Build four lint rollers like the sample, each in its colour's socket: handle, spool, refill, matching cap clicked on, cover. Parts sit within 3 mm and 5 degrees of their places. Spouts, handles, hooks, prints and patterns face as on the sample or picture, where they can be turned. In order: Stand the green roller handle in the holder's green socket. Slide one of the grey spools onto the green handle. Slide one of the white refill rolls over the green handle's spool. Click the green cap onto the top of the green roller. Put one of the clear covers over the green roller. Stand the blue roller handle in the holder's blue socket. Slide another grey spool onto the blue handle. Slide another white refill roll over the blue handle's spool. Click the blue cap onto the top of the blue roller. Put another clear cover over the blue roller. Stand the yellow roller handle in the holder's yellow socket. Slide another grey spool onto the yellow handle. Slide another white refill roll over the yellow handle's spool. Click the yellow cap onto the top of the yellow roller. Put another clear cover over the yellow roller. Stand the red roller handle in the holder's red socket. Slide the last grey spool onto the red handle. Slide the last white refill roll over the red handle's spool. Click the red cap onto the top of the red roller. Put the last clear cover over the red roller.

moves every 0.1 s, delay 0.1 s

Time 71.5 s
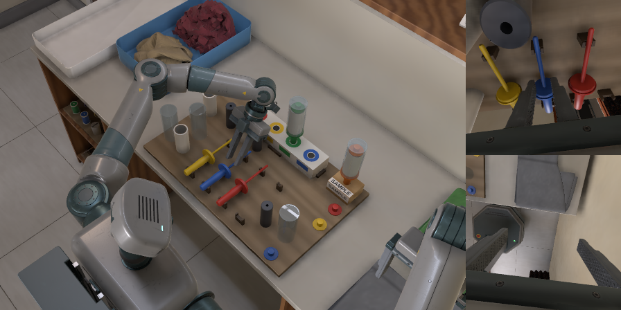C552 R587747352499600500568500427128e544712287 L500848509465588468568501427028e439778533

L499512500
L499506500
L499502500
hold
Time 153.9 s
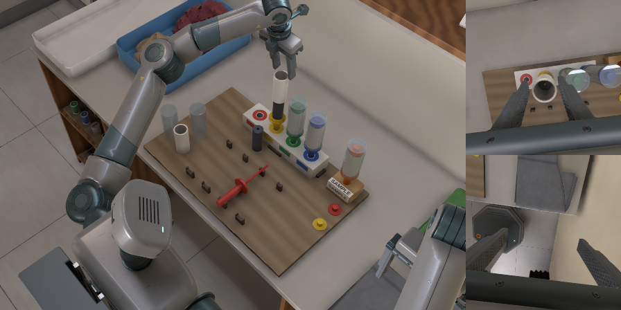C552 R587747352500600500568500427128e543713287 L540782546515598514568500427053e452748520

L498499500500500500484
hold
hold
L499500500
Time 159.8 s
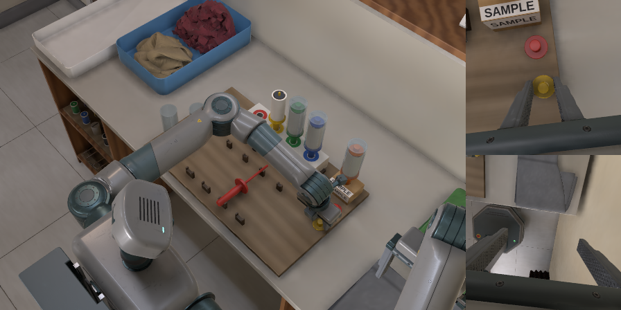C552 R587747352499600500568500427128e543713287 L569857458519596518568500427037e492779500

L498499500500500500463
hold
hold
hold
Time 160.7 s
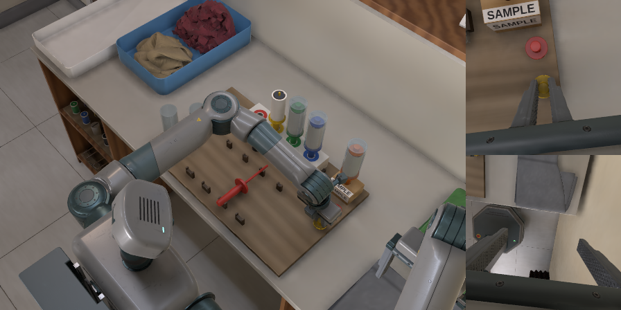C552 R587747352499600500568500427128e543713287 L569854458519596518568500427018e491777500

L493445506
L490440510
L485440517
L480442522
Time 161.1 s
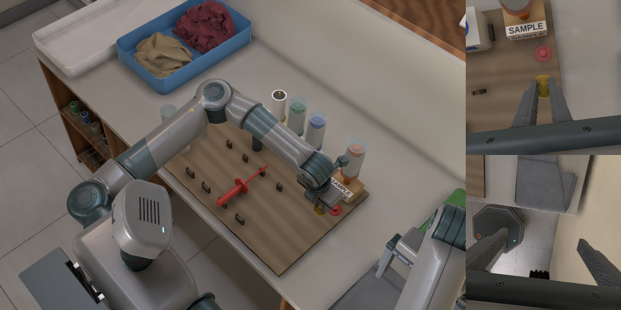C552 R587747352499600500568500427128e543713287 L567835460519596518568500427018e488766501

L475448529
L471453534
L469460540
L468464543
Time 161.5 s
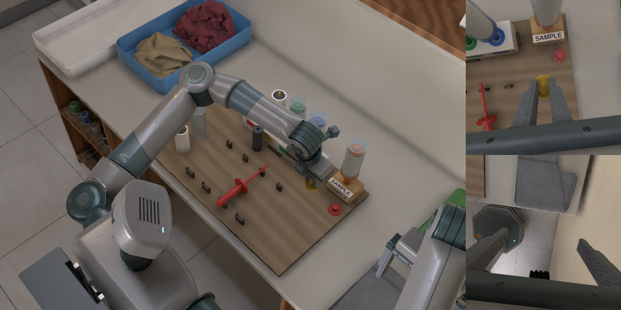C552 R587747352499600500568500427128e543713287 L558817471520596518568500427018e477756508

L469468547
L471469549
L475469551
L478470553e466492515
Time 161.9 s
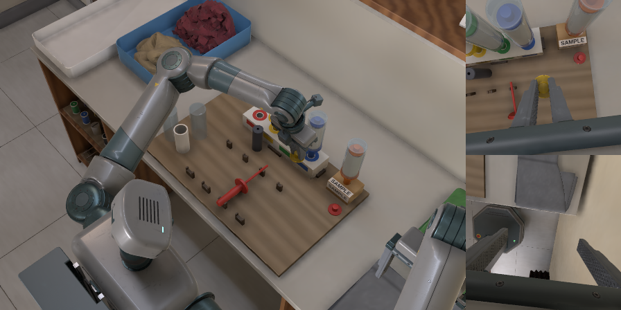C552 R587747352499600500568500427128e543713287 L547805488519596518568500427018e463752517

L482470555e470492512
L485471556
L489472557
L491473558
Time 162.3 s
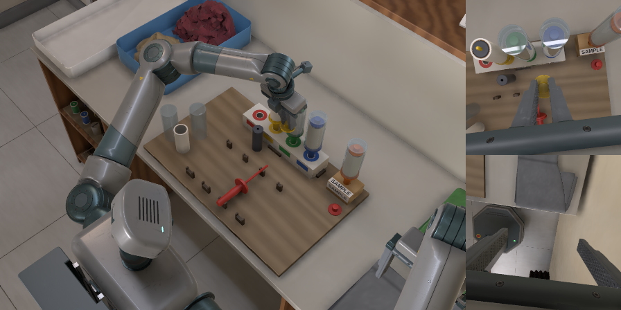C552 R587747352499600500568500427128e543713287 L541794508519597517568500427018e451749522

L493476559
L494480560
L494489559
L495499556
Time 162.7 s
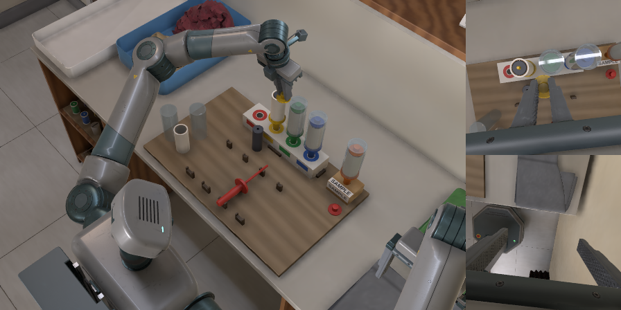C552 R587747352500600500568500427128e543713287 L539786529519597517568500427018e446749523

L496514543
L497525529
L498526515
L498520506
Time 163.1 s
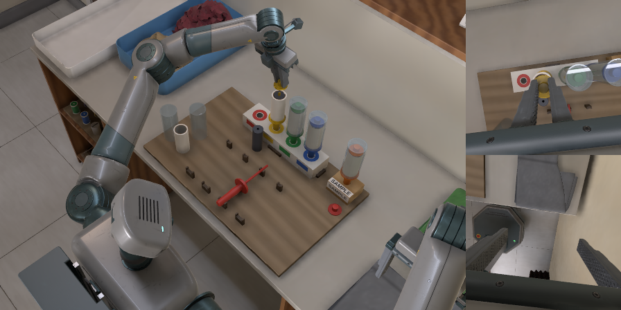C552 R587747352500600500568500427128e543713287 L538792544519597518568500427018e445752525

hold
L498503499
hold
hold
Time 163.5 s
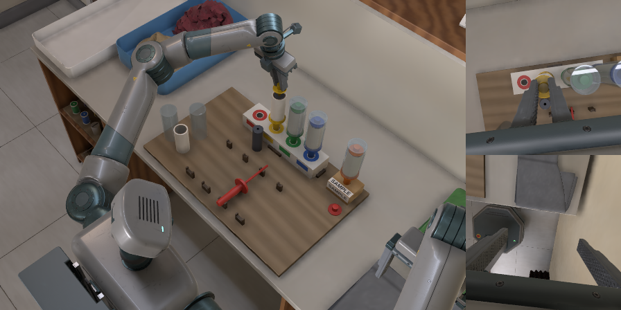C552 R587747352500600500568500427128e543713287 L538796545519596518568500427018e444755527

hold
L499504500
L499508500
L499512500
L499512500
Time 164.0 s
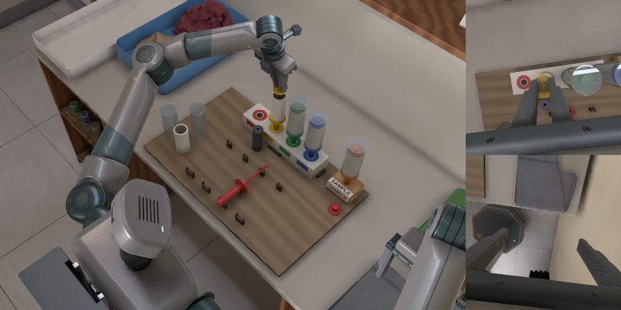C552 R587747352499600500568500427128e543713287 L538798545519597518568500427018e444756527

L499512499
L499511499
L499512499
L499512500
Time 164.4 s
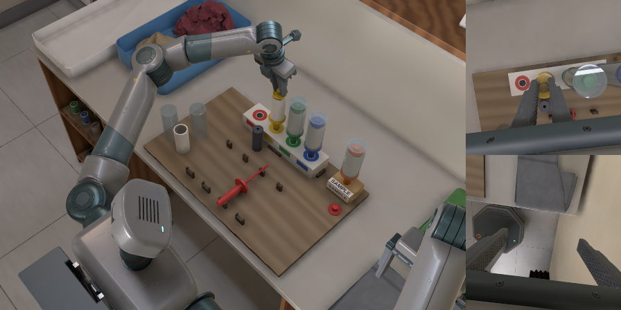C552 R587747352499600500568500427128e543713287 L538802545519596518568500427018e443758528

L498514500
L499517501e499505501
L499518502e500506501
L499516502
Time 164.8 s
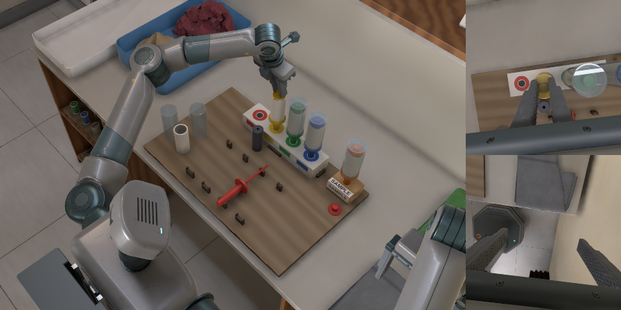C552 R587747352500600500568500427128e544713287 L538803544521596519568500427019e442759528

L499509501
L499503501
L499498501
L499493501
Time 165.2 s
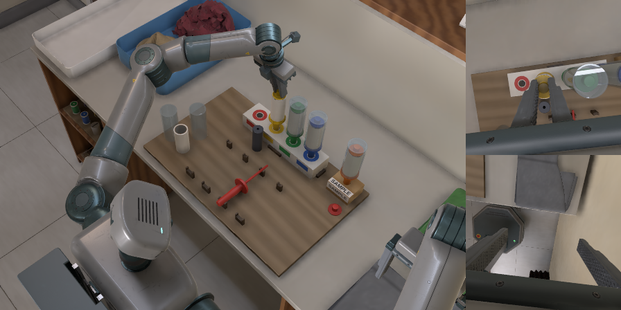C552 R587748352499600500568500427128e544713287 L538803545520596518568500427018e442759528

L498492499
hold
hold
L498498500
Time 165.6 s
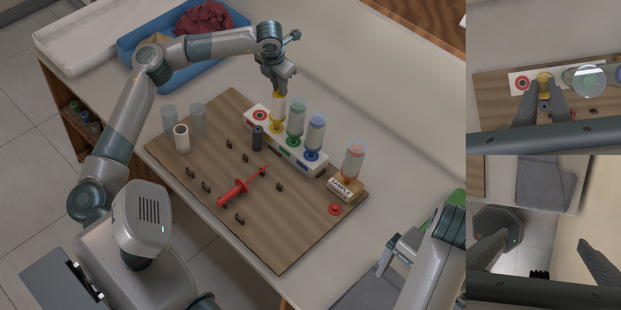C552 R587747352500600500568500427128e543713287 L538801544519596518568500427018e443758528

hold
hold
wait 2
L499502500
L499505500
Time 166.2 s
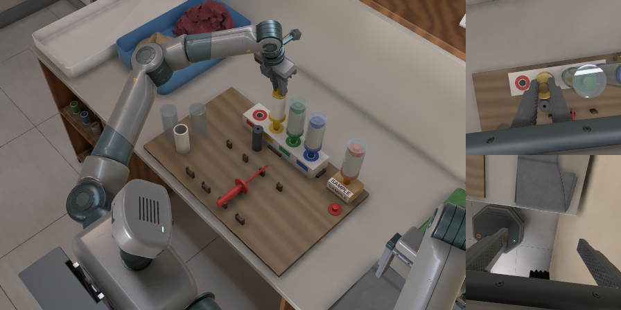C552 R587747352499600500568500427128e543713287 L538801545519597518568500427018e443758528

L499506500
L498503500500500500514
L498500499
hold
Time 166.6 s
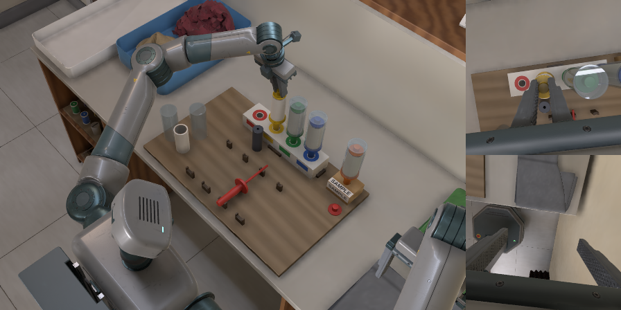C552 R587747352500600500568500427128e543713287 L538803545519596518568500427018e443758528

hold
L498499499
L495498496
L489497492
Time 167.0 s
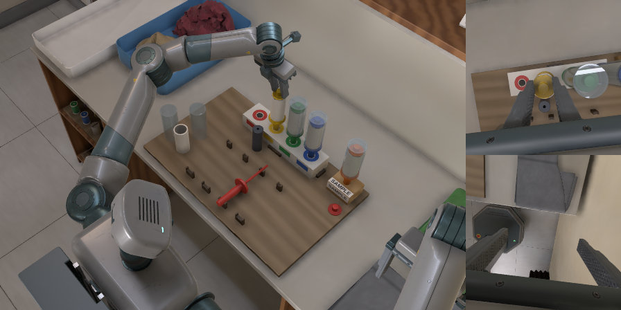C552 R587747352499600500568500427128e543713287 L538803544519597518568500427032e443758528

L480494484
L471492479500500499500
L460495483
L451502491500500499500
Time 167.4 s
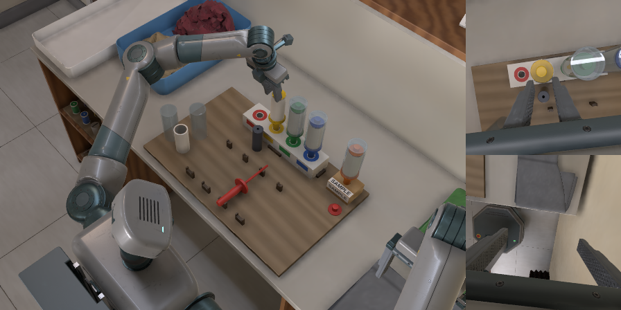C552 R587747352499600500568500427128e543713287 L531801539520596518568500427032e437758529

L445509502501500499500
L442514509501500498540e441514511
L441516513501500498540e439515508
L441517514501500499540e439517505
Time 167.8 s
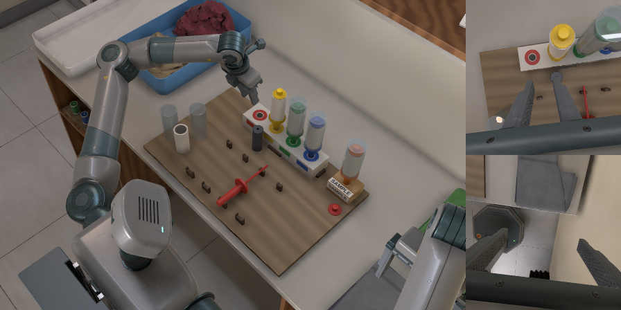C552 R587747352499600500568500427128e543713287 L512805539522595520568500427050e418761534

L442517514501500499500e441520502
L442517514501500499500e440519498
L443517515501500499500
L444516515501500498500
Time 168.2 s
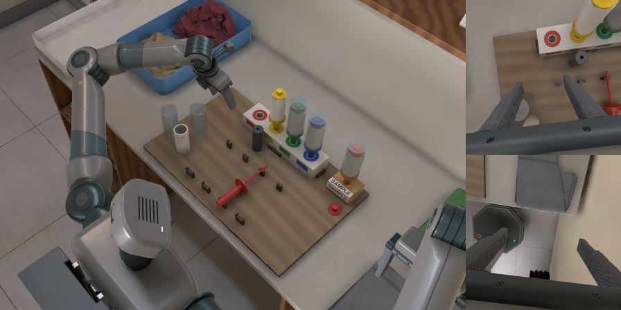C552 R587747352499600500568500427128e544713287 L491811544524595522568500427074e395767534

L450517512501500499500
L459517509
L474515506
L487513503500500500500
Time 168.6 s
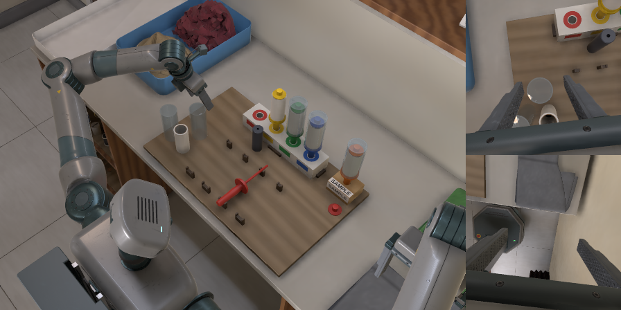C552 R587747352500600500568500427128e544713287 L474817549525594523568500427074e376774531

hold
L498504499
L499500499
hold
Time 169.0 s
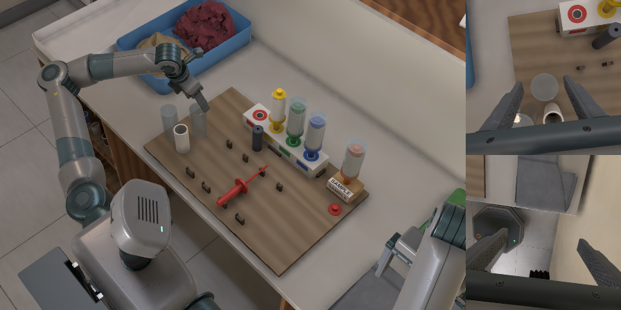C552 R587747353500600500568500427128e544713287 L472820549526594523568499427074e372777530

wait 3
L500498499
hold
L500499499
hold
hold
L499503499
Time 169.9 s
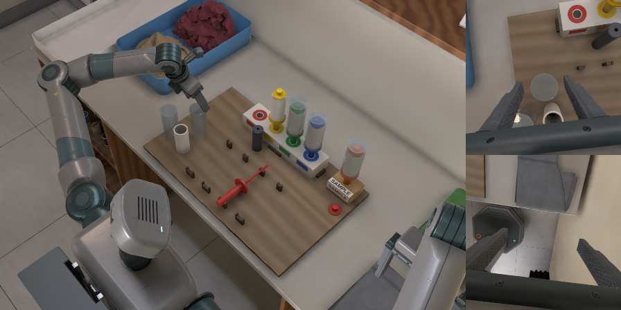C552 R587747352500600500568500427128e544713287 L472820549525594523568499427074e372777530

L499509498501500500500
L499518498
L499525499
L499525500
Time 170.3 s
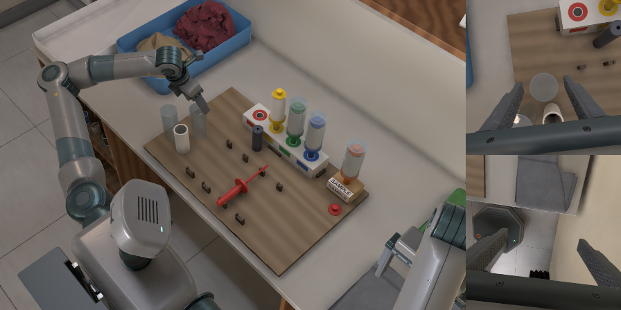C552 R587747352500600500568500427128e544713287 L472823549525594524568500427074e372778530

L499521500
L499515499
L499510499
L500505499
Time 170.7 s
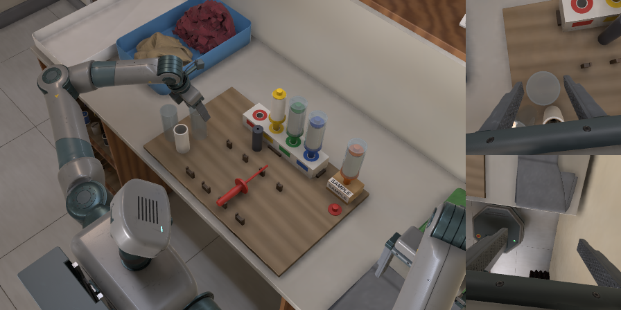C552 R587747353500600500568500427128e544713287 L472832549525594524568500427074e371781530

hold
hold
L499499499500500500481
hold
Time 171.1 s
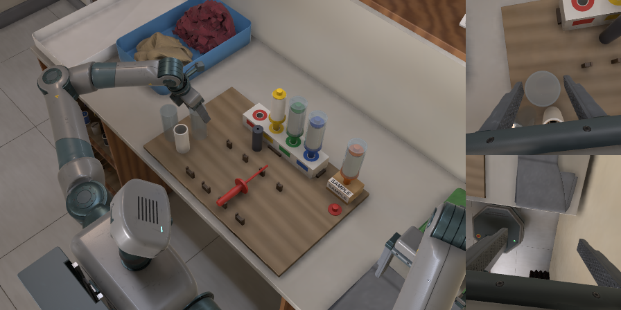C552 R587747352500600500568500427128e544713287 L472833549525594524568500427074e371781530

hold
hold
L499498499
L499492499
L501484499
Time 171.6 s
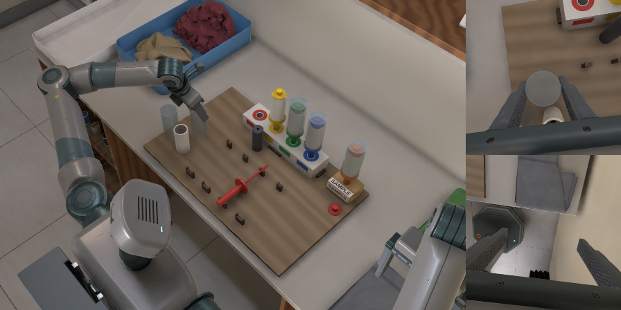C552 R587747352500600500568500427128e544713287 L472833549525594524568500427057e371781530

L506469496e510485502
L512457492
L520448487
L528446483
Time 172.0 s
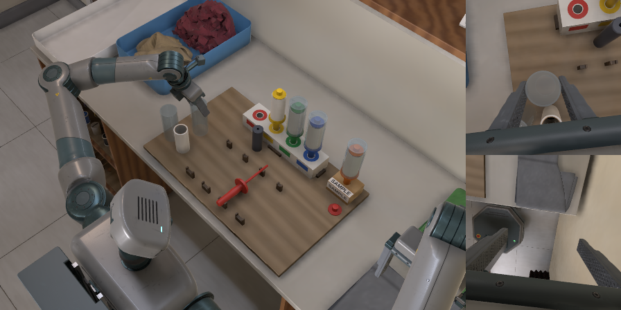C552 R587747353500600500568500427128e543713287 L474824548526594524568500427057e373777530

L534446481
L536448481
L539449484
L541450487
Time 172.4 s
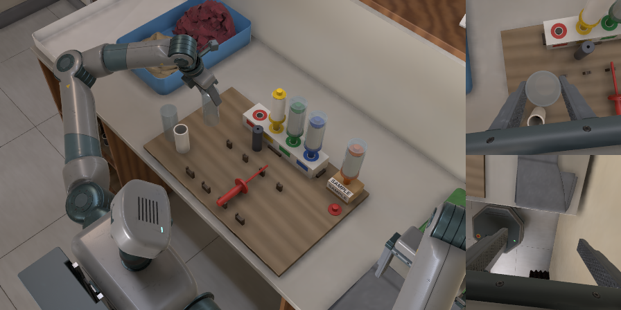C552 R587747353500600500568500427128e543713287 L485805542525594523568500427057e387767533

L545452492e552466497
L547454496
L548456500
L549458503
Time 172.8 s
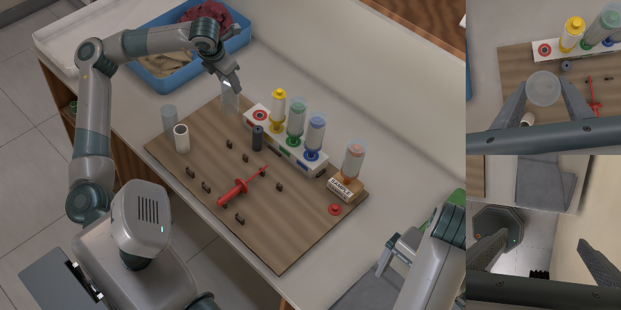C552 R587747352500600500568500427128e543713287 L501788539525594523568500427057e406755532

L551459505
L551461507
L551464508
L549470508
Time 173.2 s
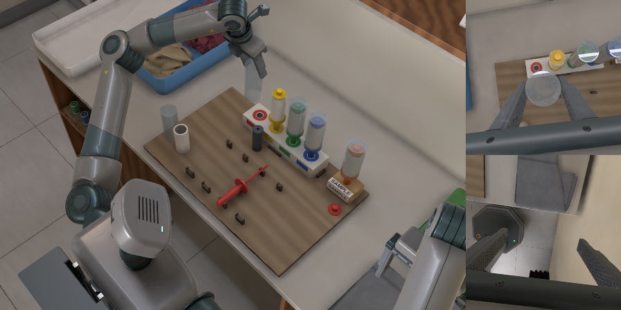C552 R587747352500600500568500427128e544713287 L520773541525594523568500427057e426746527

L542483507
L533497506
L519508505
L508513503
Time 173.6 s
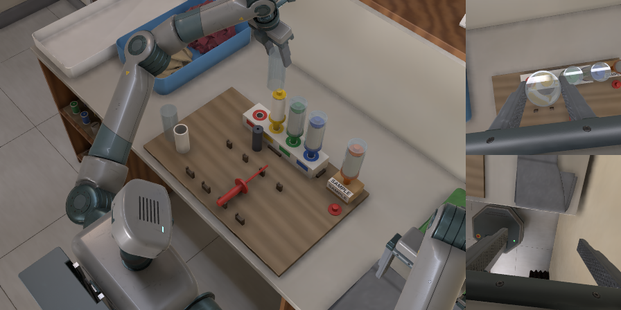C552 R587747352500600500568500427128e543713287 L536766544525594523568500427057e444741520

hold
L498504500
L498500500
hold
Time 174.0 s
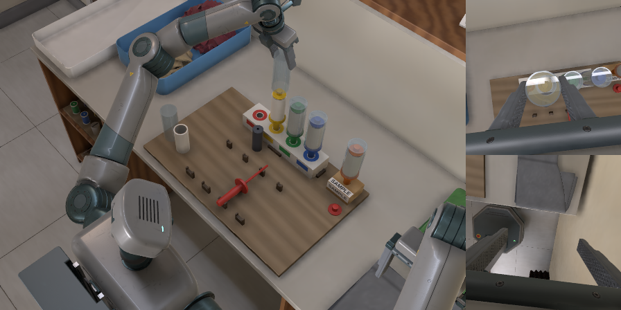C552 R587747352500600500568500427128e543713287 L539770544525594524568500427057e445743521

hold
hold
hold
L497499500
hold
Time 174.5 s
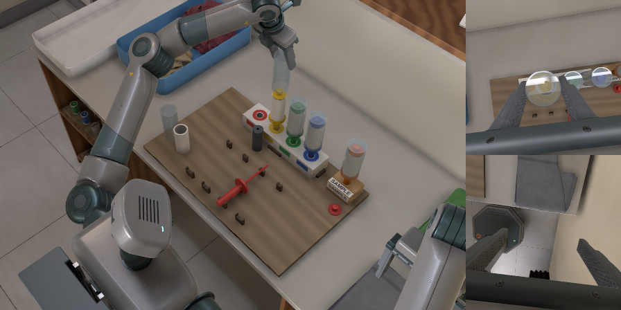C552 R587747352499600500568500427128e543713287 L539770544525594524568500427057e445743521

hold
L498499500
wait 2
L498506501
L499514501
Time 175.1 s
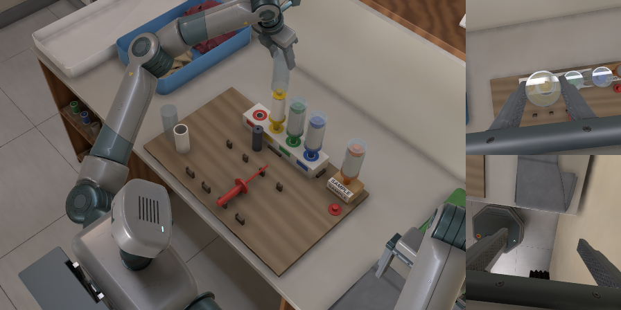C552 R587747352499600500568500427128e543713287 L538770545525594524568500427057e445743521

L499525501
L499532501
L498542500e492519511
L497550500
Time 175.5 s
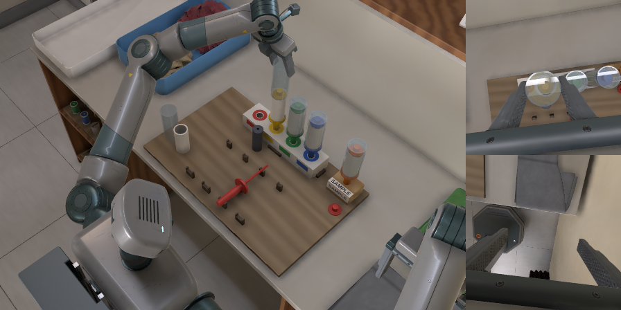C552 R587747352499600500568500427128e543713287 L538779545525594524568500427057e443747524

L498553499
L498550500
L499539499
L498528499
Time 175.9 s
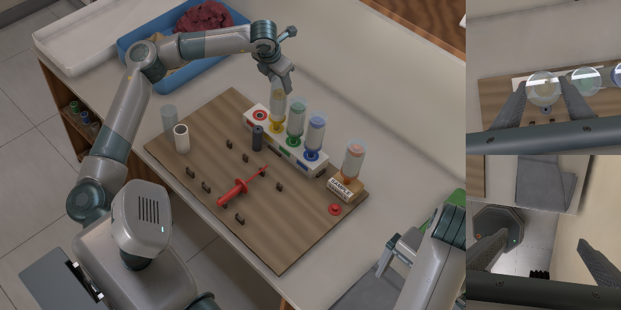C552 R587747352499600500568500427128e543713287 L538798545525594524568500427057e439756528

L499519499
L499513500
L499507500
hold
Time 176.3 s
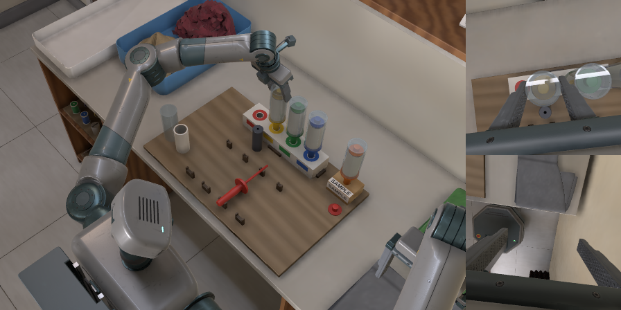C552 R587747352500600500568500427128e543713287 L538805545525594524568500427057e438760530

hold
L498501500500500500510
hold
hold
hold
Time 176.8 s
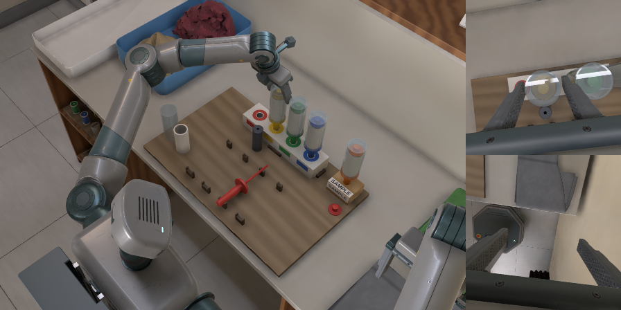C552 R587747352499600500568500427128e543713287 L538806545525594524568500427067e438761530

L496497497
L491495492
L482493484
L472490475
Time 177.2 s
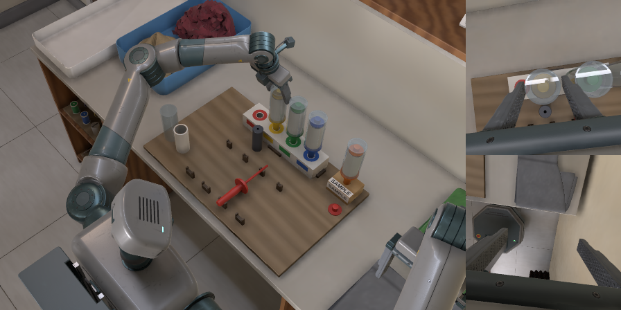C552 R587747352499600500568500427128e543713287 L537805544525594524568500427067e437761530

L467493467498500502500
L467500463495500506500
L472511461491500510500
L479523460487500514500e513502498
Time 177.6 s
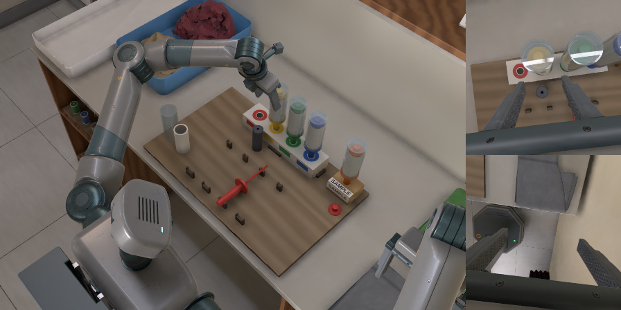C552 R587747352500600500568500427128e543713287 L527803533523595522568500427067e430759532

L484531460484500517461
L487533461484500517500
L487533461484500517500
L487533461484499517500
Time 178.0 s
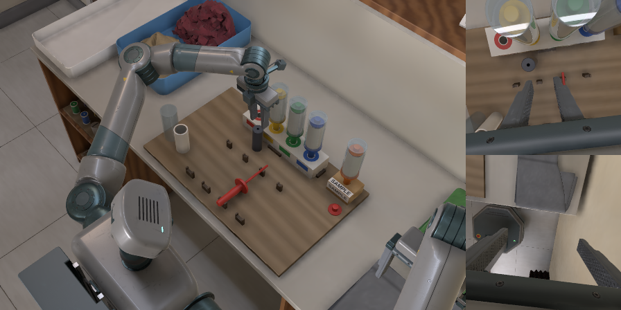C552 R587747352499600500568500427128e543713287 L521813519505600505568500427028e435761531

L488533461484499517500
L488532462484500517500
L489532463485500516500
L490532467486500514500
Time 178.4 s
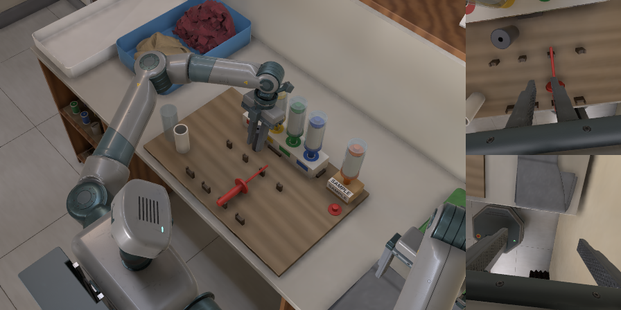C552 R587747352500600500568500427128e543713287 L517825505484598486568500427028e444769530

L491529474490500511500
L494523484494500506500e510515498
L496515492
hold
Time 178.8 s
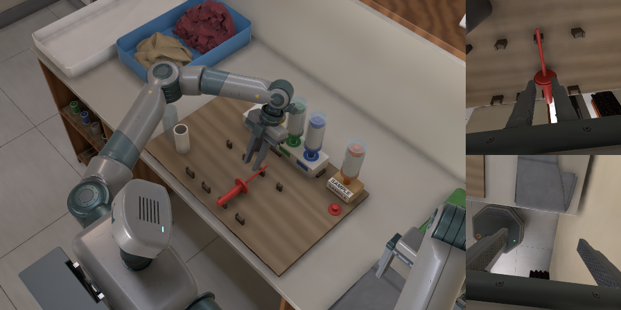C552 R587747352499600500568500427128e543713287 L514836495470592473568500427028e450777529

L498502499
hold
hold
hold
L499505500
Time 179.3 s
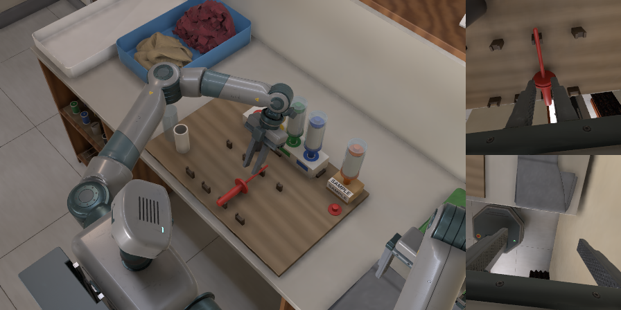C552 R587747352499600500568500427128e543713287 L514838495470591472568500427028e450777529

L499511500
L499523500
L499531501
L499532501
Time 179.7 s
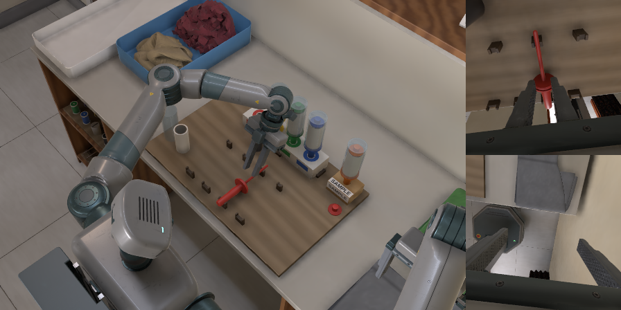C552 R587747352500600500568500427128e543713287 L514842495470591472568500427028e451780529

L499527500
L499519500
L499513500
L499507500
